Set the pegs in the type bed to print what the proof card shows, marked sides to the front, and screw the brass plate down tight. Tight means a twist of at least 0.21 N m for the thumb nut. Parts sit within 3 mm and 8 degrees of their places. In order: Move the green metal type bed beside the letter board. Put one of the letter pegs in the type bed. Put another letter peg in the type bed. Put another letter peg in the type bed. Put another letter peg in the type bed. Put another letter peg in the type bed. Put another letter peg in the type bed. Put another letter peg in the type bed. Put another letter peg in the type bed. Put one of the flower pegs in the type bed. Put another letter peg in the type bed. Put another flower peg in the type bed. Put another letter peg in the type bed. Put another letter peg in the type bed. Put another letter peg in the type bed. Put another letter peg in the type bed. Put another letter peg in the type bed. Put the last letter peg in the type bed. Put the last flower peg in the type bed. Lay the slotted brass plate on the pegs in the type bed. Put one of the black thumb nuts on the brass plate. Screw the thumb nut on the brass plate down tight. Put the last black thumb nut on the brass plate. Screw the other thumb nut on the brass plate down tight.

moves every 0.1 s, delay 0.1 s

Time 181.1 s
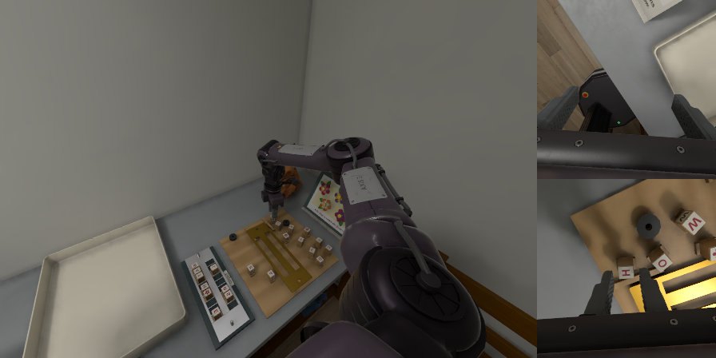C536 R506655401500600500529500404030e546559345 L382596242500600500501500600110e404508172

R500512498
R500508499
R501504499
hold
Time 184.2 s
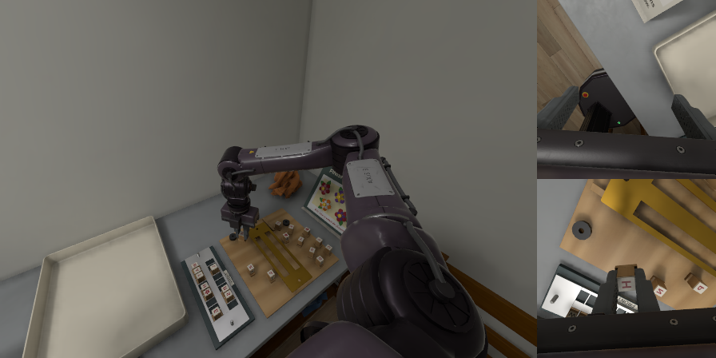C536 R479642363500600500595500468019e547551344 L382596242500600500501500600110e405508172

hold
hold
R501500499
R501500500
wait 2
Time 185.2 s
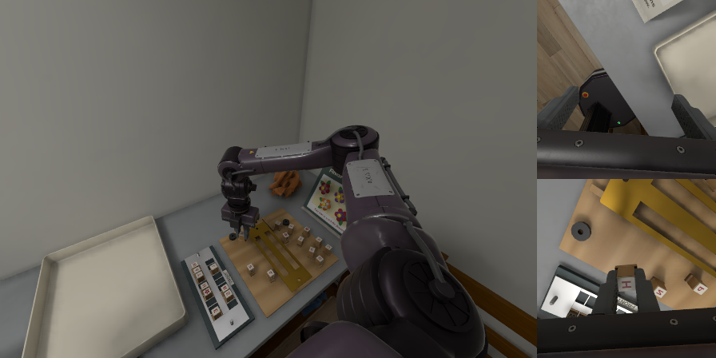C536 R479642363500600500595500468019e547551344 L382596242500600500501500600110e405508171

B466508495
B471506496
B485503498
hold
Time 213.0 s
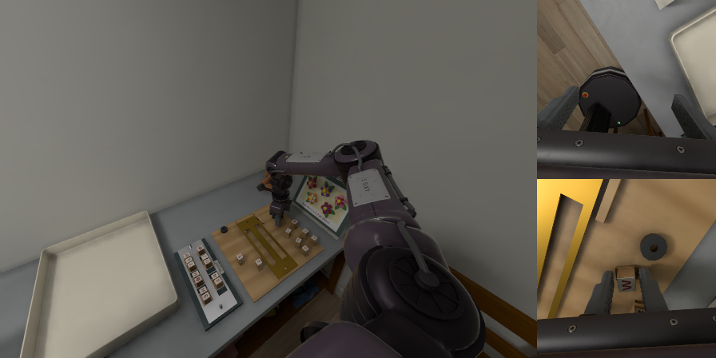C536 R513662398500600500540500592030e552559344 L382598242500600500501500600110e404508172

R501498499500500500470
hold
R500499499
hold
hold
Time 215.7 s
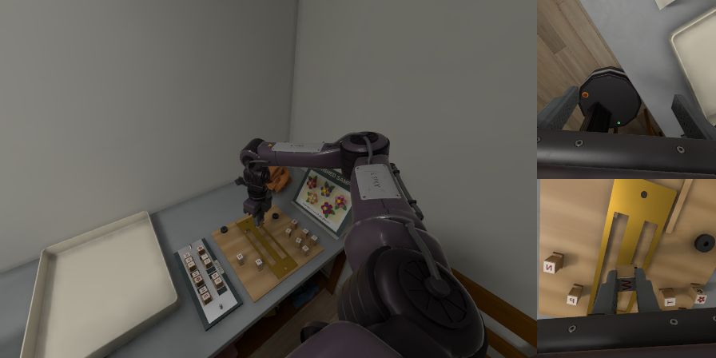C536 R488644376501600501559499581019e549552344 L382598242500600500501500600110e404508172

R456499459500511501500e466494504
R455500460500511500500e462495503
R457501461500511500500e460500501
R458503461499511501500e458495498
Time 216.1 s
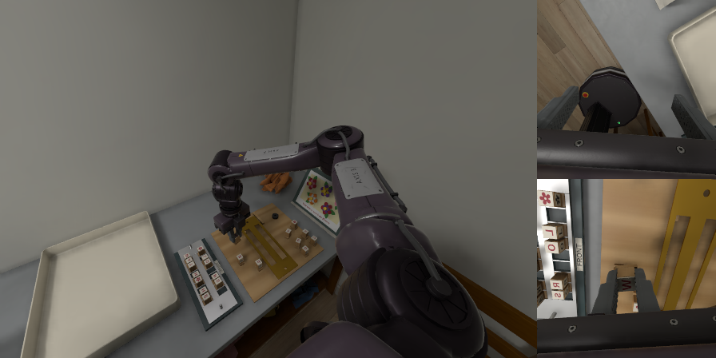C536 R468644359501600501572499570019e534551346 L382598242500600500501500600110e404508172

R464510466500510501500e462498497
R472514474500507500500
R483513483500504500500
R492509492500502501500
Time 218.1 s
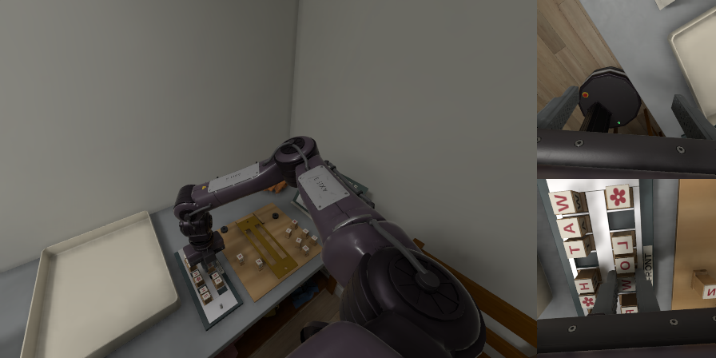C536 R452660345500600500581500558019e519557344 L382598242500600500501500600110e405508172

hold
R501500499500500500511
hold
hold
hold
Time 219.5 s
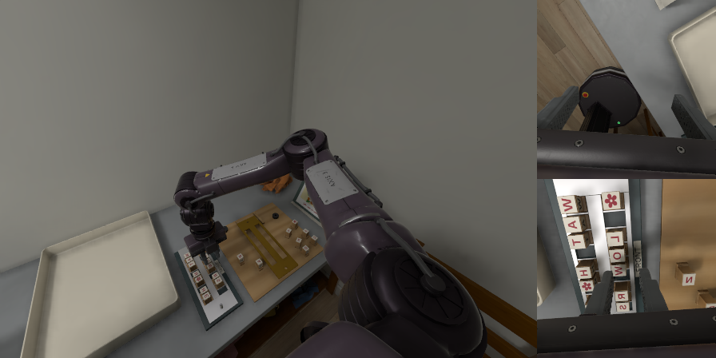C535 R457649350500600501579500561030e526552346 L382598242500600500501500600110e405508172

R542498534500493500500e533497502
R548500537500492500500e539500501
R552499536500491500500e538499498
R554500533500491500500
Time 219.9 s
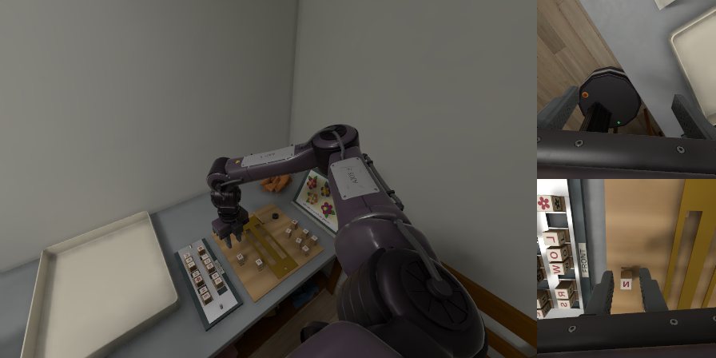C536 R474649363500600500572500569030e538551345 L382598242500600500501500600110e404508172

R555499529500492500500
R556499527500492499500
R557500524500491499500
R557500521500492500500
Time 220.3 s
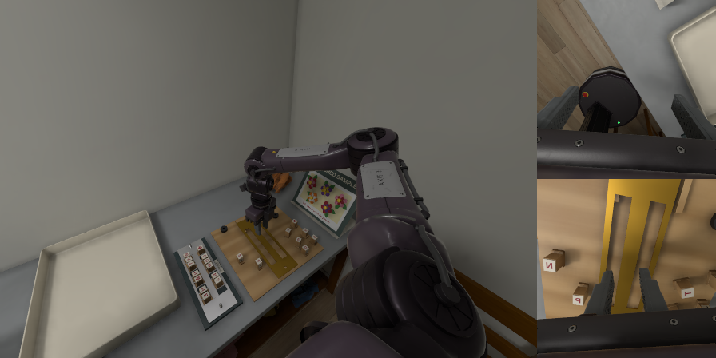C536 R501648377500600500561500579030e560552341 L382597242500600500501500600110e404508172

R551505516500493500500e528505489
R541509511501494500500e517506492
R526509506501496499500e509505496
R513507502e503504499
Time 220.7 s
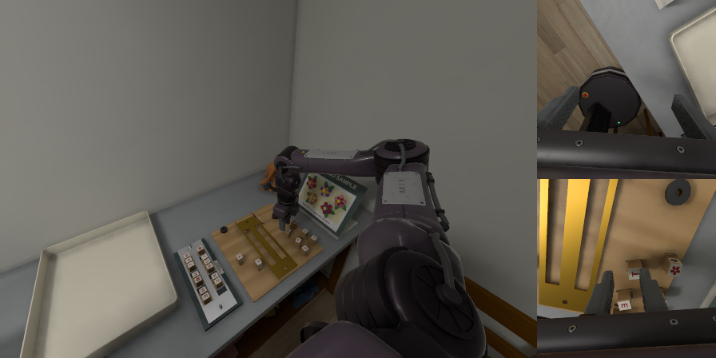C536 R519652383500600500554500584030e570556336 L382598242500600500501500600110e404508172

R504503500
R501500499500500500500
hold
hold
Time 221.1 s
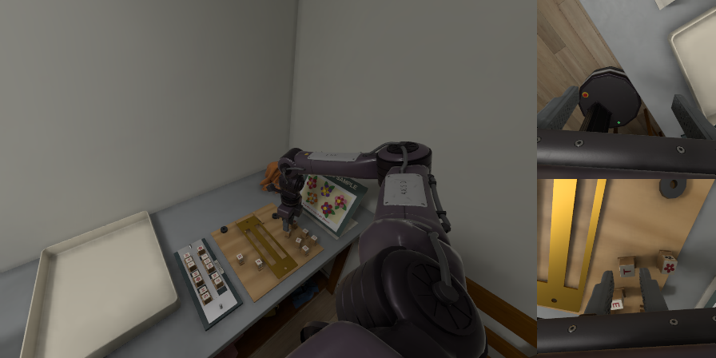C536 R521653383500600500554500584030e571556336 L382598242500600500501500600110e404508172

R501502498
R501506498500501500500
R501510499
R500512499
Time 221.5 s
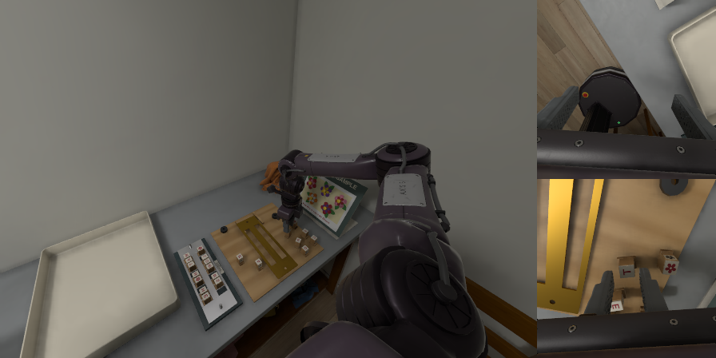C536 R521656383500600500555500584030e570557337 L382598242500600500501500600110e404508172

R500513499
R500511499
R500508499
R500504499
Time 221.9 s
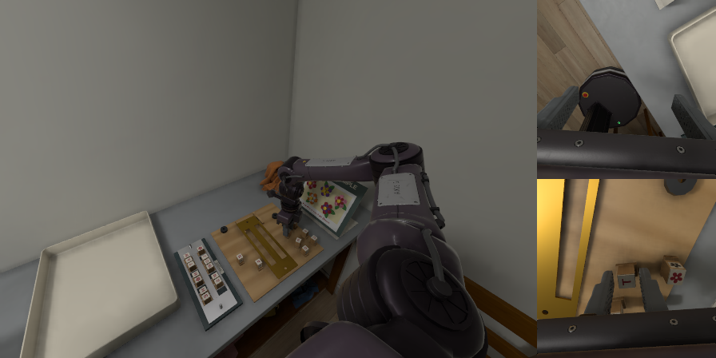C536 R521661383500600500555500584030e568557337 L382598242500600500501500600110e404508172

hold
R501500498
R501499498500501500470
hold
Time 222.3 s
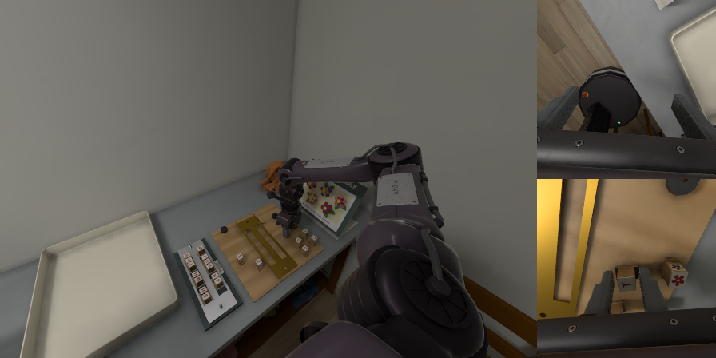C536 R521662383500600500555500583030e568557338 L382598242500600500501500600110e404508172

hold
hold
hold
R500499499
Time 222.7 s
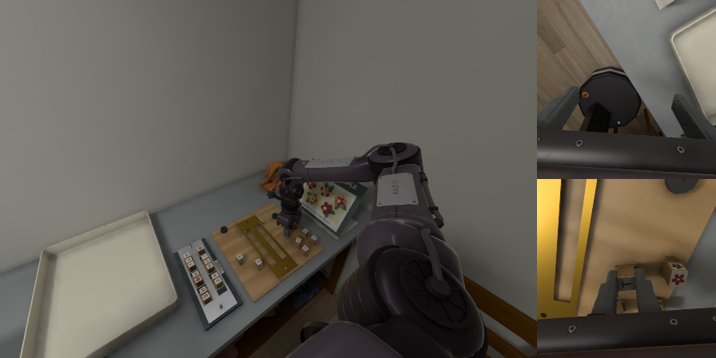C536 R521662383500600500555500583019e568557338 L382598242500600500501500600110e404508172

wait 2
R500493499
R500485499
R499471498
R496460497
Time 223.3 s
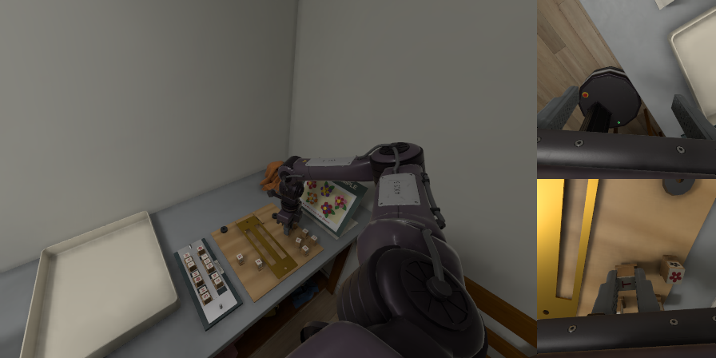C536 R521658383500600500555500583019e571557336 L382598242500600500501500600110e404508172

R488463493500501500500
R478473488500503500500
R465486482500504499500
R455495477500505499500
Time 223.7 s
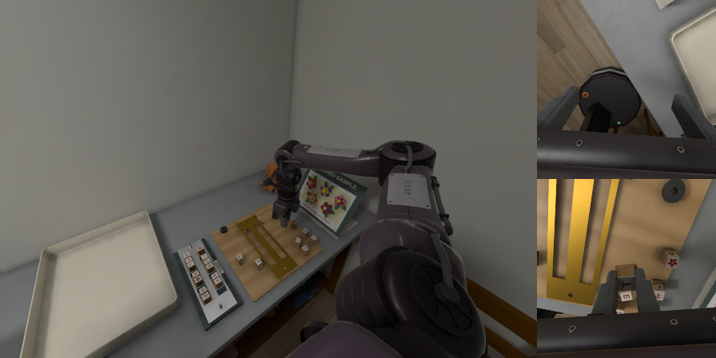C536 R515645381500600500557500582019e571555336 L382598242500600500501500600110e404508172

R450499473500506500500
R449499470500507501500
R450499467500507501500
R452499465500506500500
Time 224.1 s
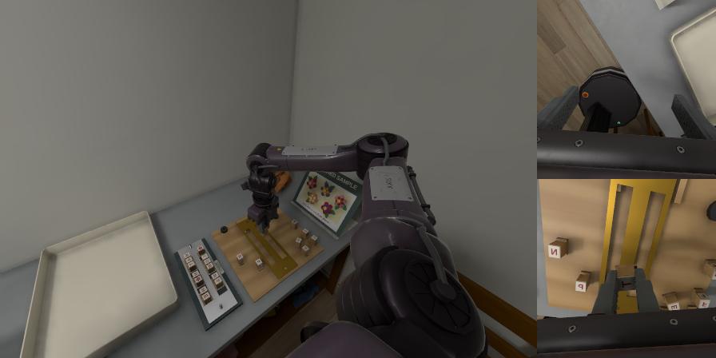C536 R492644368500600500565500576019e555553343 L382598242500600500501500600110e404508172

R454499463500506500500
R454499462500507501500e457490505
R456499461500507501500e457489503
R458498461500506500500e457494501
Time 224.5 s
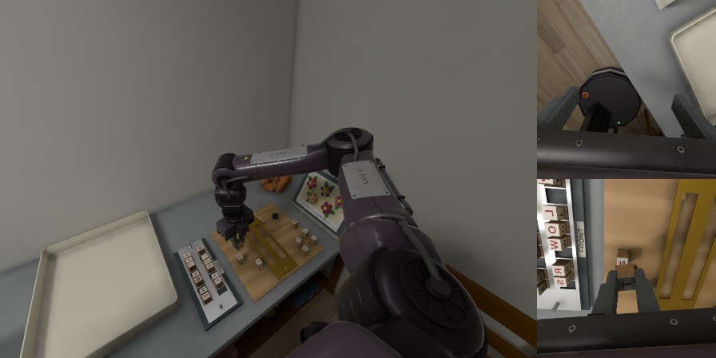C536 R471643353500600500573500569019e538549345 L382598242500600500501500600110e404508172

R461501459500506500500
R464504460500507500500e457500496
R470510465500506501500e459498493
R477515472500504501500
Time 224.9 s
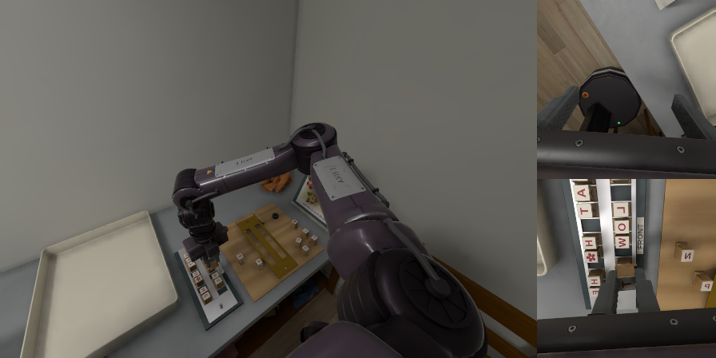C536 R454645336500600500579499561019e520549344 L382598242500600500501500600110e405508172

R487513482
R495508491500501500500
R499503497
hold
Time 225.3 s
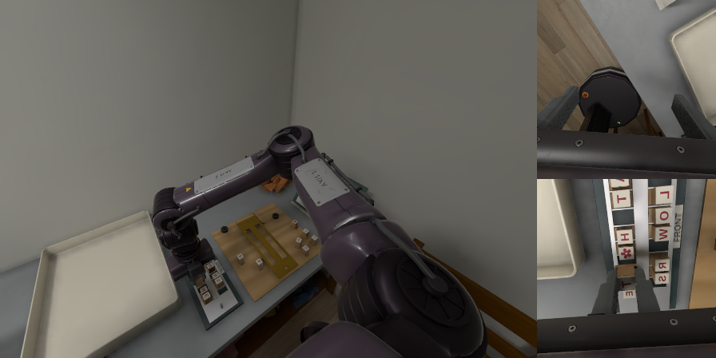C536 R448650329500600500581499559019e514551343 L382598242500600500501500600110e405508172

hold
hold
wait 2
R502499501
hold
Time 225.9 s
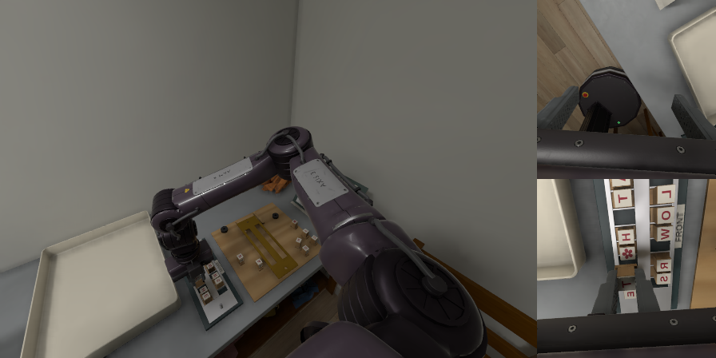C536 R448650329500600500581499559019e514551343 L382598242500600500501500600110e405508172

hold
R501500500
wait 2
R502502499
R503506499
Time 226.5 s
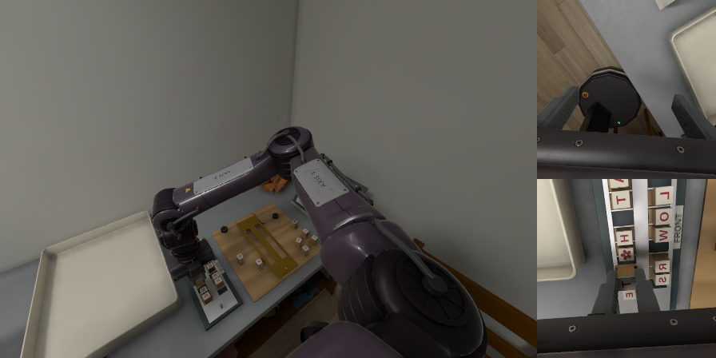C536 R448651330500600500581499559019e514551343 L382598242500600500501500600110e405508172

R502511500
R501514500
R501513499
R501511499500501501500
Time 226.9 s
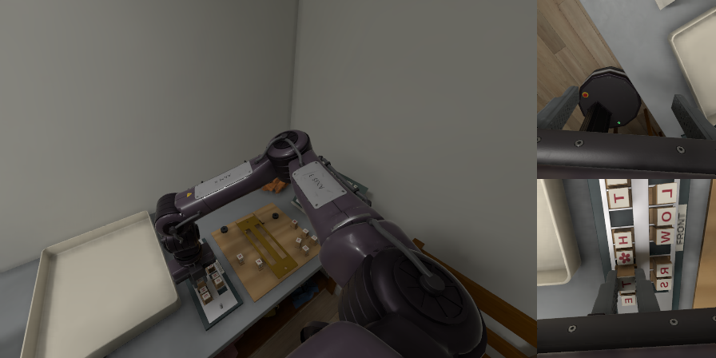C536 R449656330501600500581499559019e513554343 L382598242500600500501500600110e405508172

R501509499
R501507500
R501505500
R501504500
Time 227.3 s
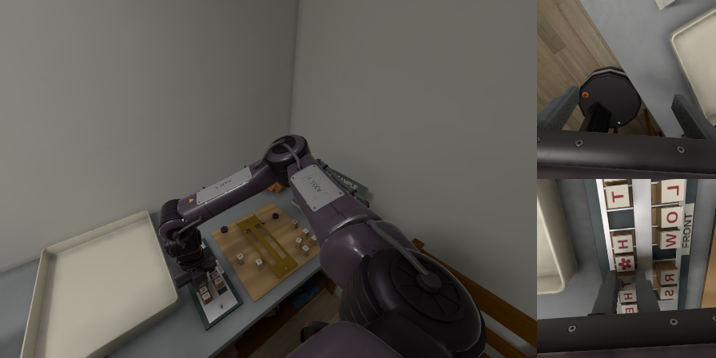C536 R449660330500600500581500558019e513556343 L382598242500600500501500600110e405508172

R501502500
hold
hold
R501500499500500500511
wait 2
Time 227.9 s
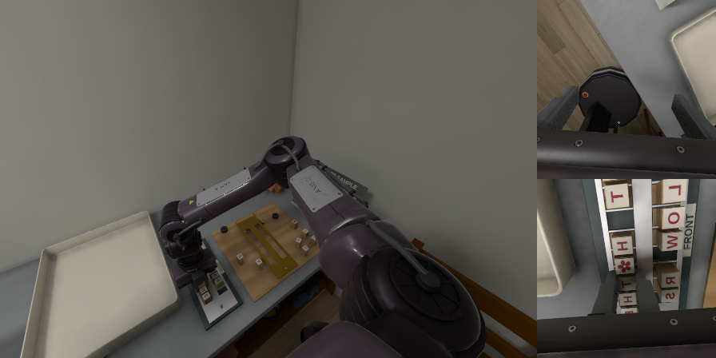C536 R449661330500600500581500558019e513556343 L382598242500600500501500600110e404508172

hold
hold
R501500500
R501496500
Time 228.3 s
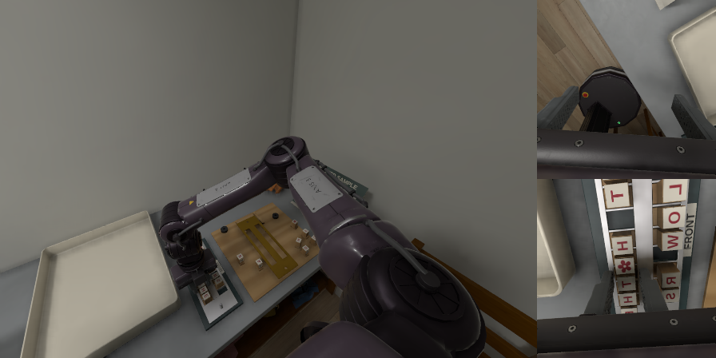C536 R449661330500600500581500558030e513556343 L382598242500600500501500600110e405508172

R501489500
R503479502500499500500
R507470506
R514472515500497500500e517484503
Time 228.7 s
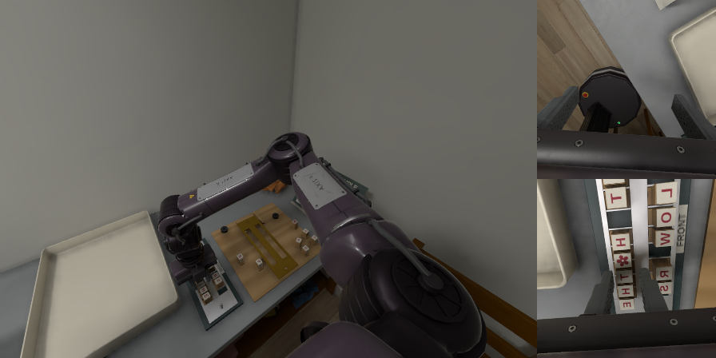C536 R450654331500600500581500559030e515554343 L382598242500600500501500600110e405508172

R525485527500495500500e525487504
R536495536500493500500
R544498540500491500500
R549499540500491500500
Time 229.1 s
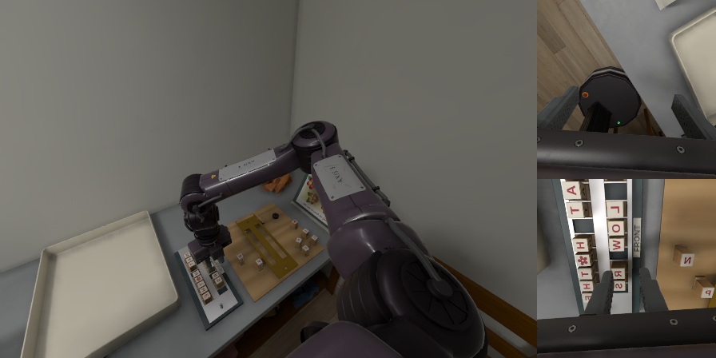C536 R464648345500600500574500567030e532549346 L382598242500600500501500600110e405508172

R551500537500491500500
R553500533500491499500
R555499530500491499500
R557499527500491500500
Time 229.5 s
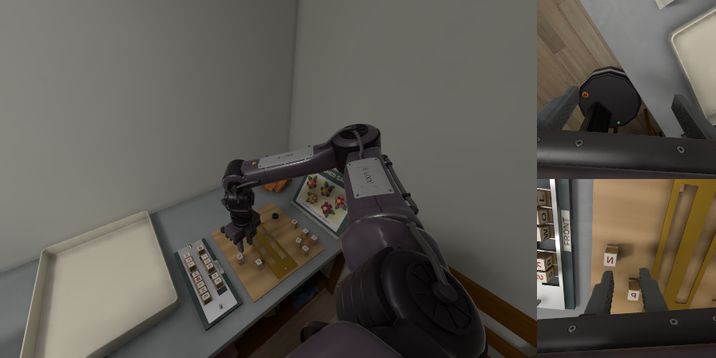C536 R487649360500600500564500577030e554551343 L382598242500600500501500600110e404508172

R558499523500491500500
R559500519501491500500
R559500515501491500500
R555503511500491499500
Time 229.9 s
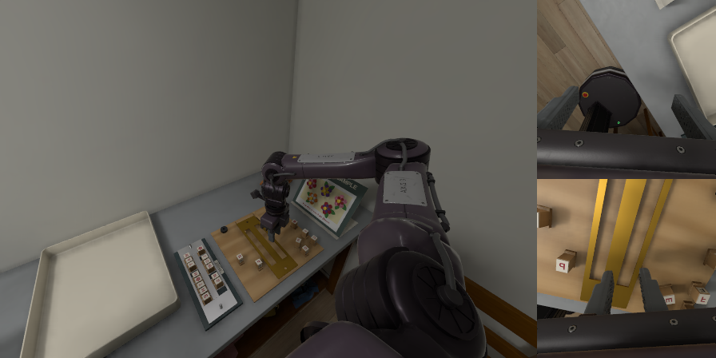C536 R513649369499600500553500585030e574556334 L382598242500600500501500600110e404508172

R547508507500492499500
R534510504500495499500
R520508501
R508504500501499500500
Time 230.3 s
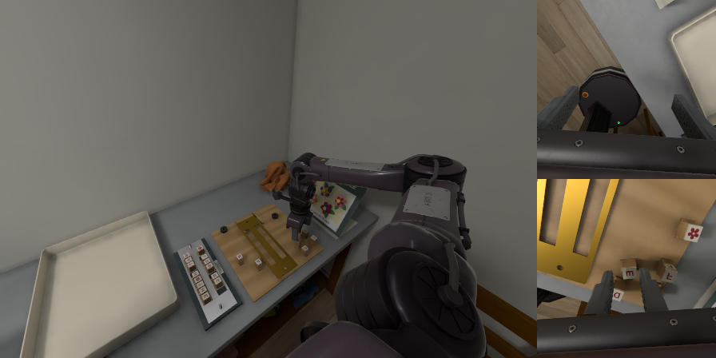C536 R528653372500600500546500589030e582560328 L382598243500600500501500600110e404508172

R503501499
hold
hold
hold
hold
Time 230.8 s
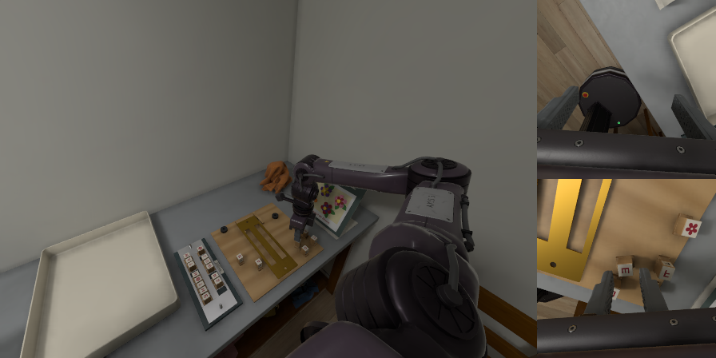C536 R529653372500600500546500589030e583561327 L382598243500600500501500600110e404508172

R499499499
R498499498
hold
hold
hold
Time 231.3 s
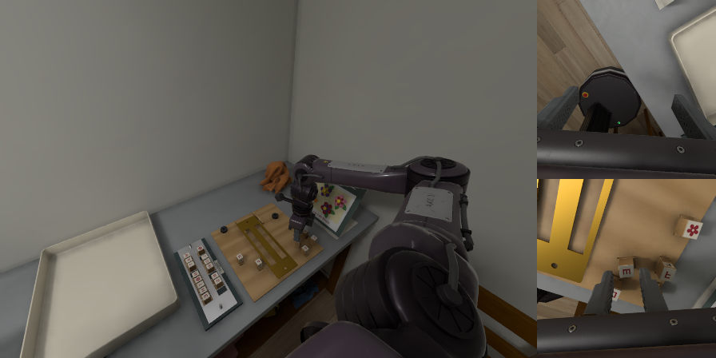C536 R529653371500600500546500589030e583561327 L382598242500600500501500600110e404508172

R501502498
R501506498
R501510498500499500500
R501512498
R501513499
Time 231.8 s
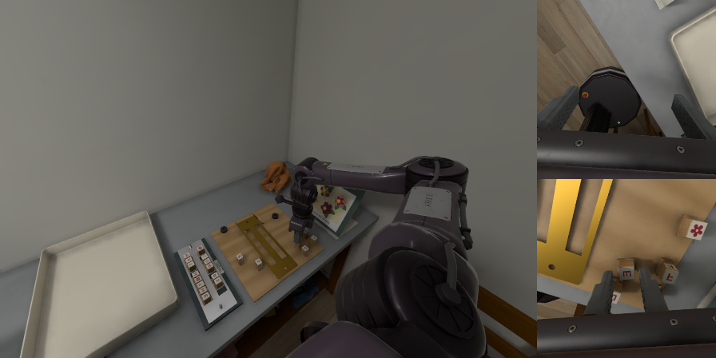C536 R529657371500600500545500589030e582560328 L382598243500600500501500600110e404508172

R500512499
R500508498
R500504499
hold
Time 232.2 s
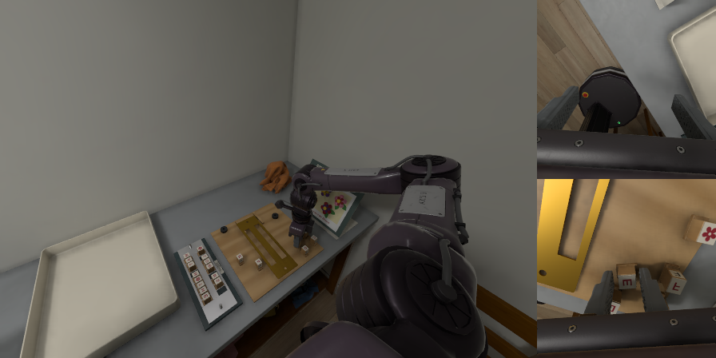C536 R529662371500600500545500589030e581560329 L382598242500600500501500600110e404508172

hold
R500499499500500500470
hold
hold
